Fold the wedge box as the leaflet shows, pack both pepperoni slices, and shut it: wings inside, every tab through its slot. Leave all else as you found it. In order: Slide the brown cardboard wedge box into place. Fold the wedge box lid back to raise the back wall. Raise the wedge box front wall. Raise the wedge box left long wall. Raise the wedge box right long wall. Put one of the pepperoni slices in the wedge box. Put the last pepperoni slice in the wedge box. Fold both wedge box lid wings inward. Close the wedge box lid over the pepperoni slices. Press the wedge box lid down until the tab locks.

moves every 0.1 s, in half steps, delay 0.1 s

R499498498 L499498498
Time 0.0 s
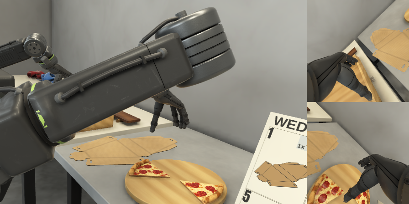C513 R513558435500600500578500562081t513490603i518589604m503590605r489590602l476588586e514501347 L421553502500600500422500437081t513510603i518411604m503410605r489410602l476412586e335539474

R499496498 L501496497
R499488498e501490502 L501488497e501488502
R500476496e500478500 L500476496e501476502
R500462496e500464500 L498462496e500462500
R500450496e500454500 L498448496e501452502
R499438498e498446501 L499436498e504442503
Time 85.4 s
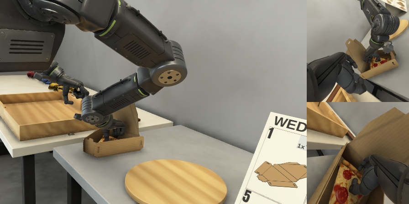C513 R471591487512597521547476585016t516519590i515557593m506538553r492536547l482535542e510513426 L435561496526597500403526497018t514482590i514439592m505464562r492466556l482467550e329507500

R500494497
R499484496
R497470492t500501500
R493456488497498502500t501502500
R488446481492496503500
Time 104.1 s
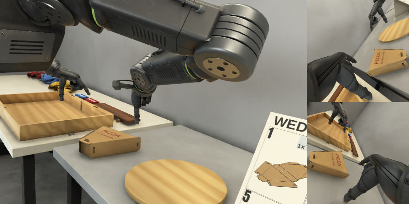C513 R491554454497597525488474596061t512489603i513589603m506537562r492534556l482533549e529499356 L431554500526597503404526488061t513511603i513411603m505464563r492466555l482467550e327496502

hold
hold
hold
hold
hold
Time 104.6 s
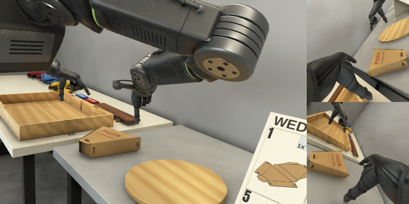C513 R491554454497597525488474596061t512489603i513589603m506537562r492534556l482533549e529499356 L431554500526597503404526488061t513511603i513411603m505464563r492466555l482467550e327496502

hold
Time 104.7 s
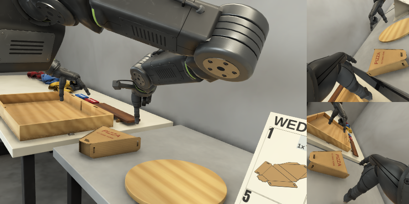C513 R491554454497597525488474596061t512489603i513589603m506537562r492534556l482533549e529499356 L431554500526597503404526488061t513511603i513411603m505464563r492466555l482467550e327496502

hold
hold
hold
hold
hold
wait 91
done
